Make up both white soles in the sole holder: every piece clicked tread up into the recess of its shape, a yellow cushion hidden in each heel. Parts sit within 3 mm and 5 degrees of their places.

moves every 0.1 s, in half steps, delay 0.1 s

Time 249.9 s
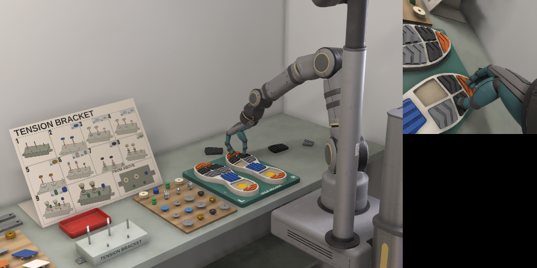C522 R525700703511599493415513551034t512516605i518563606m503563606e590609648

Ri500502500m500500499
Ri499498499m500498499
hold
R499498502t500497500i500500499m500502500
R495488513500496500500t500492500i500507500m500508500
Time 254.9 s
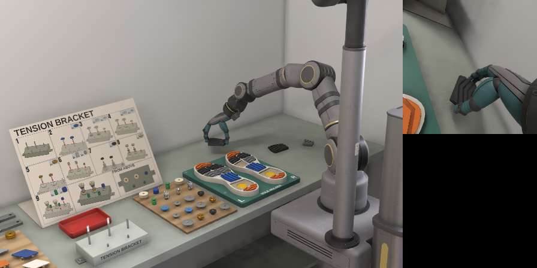C522 R509698725500600500411500545064t512502605i518578606m503580605e584622664

R567470411500600500500
R567474411500600500500
R565476412500602500500
R566482413500602500500
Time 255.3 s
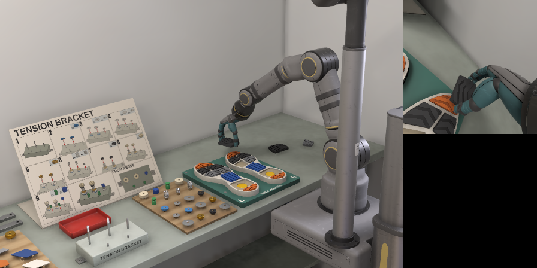C522 R519694711501600499445501583064t512502605i518578606m503580605e580608639

R566486414503602499500
R567492415503602499500
R566496414504602497500
R566500414502602496500
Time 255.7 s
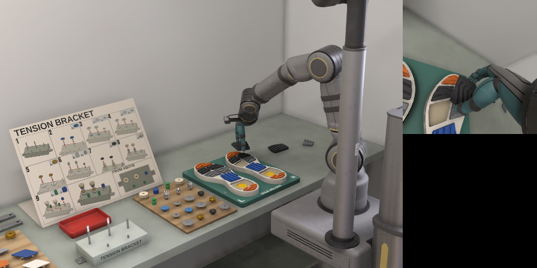C522 R529691697499600499496501600064t512502605i518578606m503580605e583604626

R566504413500602496500
R565508412500602496500
R564516413499598497500
R559522418499592497500
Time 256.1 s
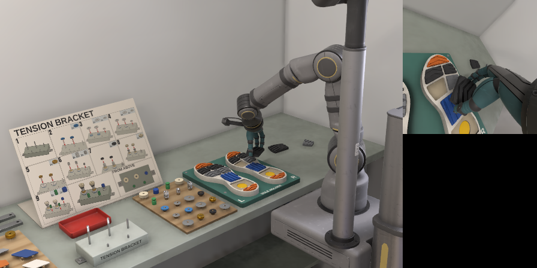C522 R540692684499600500548501588064t512502605i518578606m503580605e586603623

R551530430499580497500
R540538444498562495500
R527536464497542496500
R514524480499524497500
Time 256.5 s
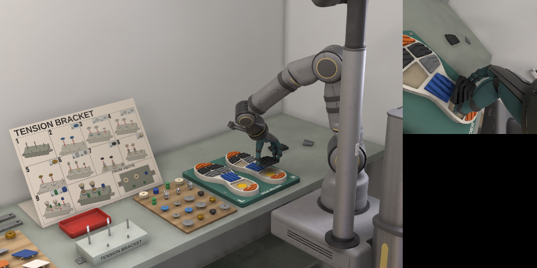C522 R548696672499600500582501558064t512502605i518578606m503580605e584603623

hold
Rt501509501i499495501m501495500
hold
hold
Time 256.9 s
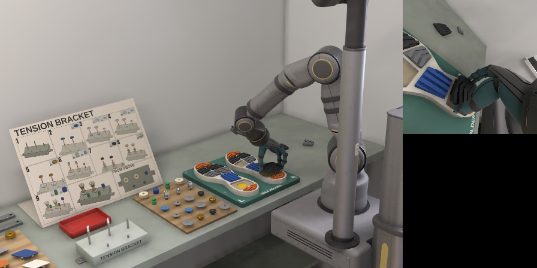C522 R550699669500600500587500549064t512502605i518578606m503580605e582604623

hold
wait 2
R500510500500494500500
R499518497500490500500
R499520497501490498500
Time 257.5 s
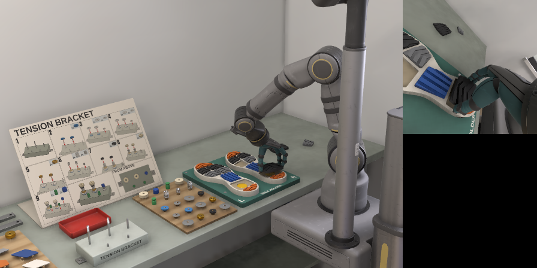C522 R550699669500600500587500549065t513501605i517578606m504580605e582604623

R498514499
hold
R499504502500498500500
hold
